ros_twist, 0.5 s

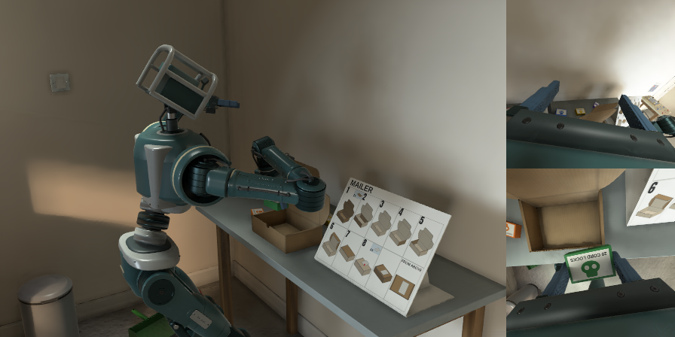R 340 -117 185, 22 6 -97, 21 -98 -1, 73. L 371 276 462, 87 -48 -12, -45 -86 23, 110. Base. Camera -427 -1617 811, 40 87 -29, 91 -42 -3

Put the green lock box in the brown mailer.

right_twist: {linear: {x: 0.000, y: 0.000, z: 0.000}, angular: {x: 0.00, y: 0.00, z: 0.00}}
right_gripper: {position: 0.065}
left_twist: {linear: {x: 0.000, y: 0.000, z: 0.000}, angular: {x: 0.00, y: 0.00, z: 0.00}}
left_gripper: {position: 0.110}
cmd_vel: {linear: {x: 0.018, y: 0.075}, angular: {z: -0.071}}
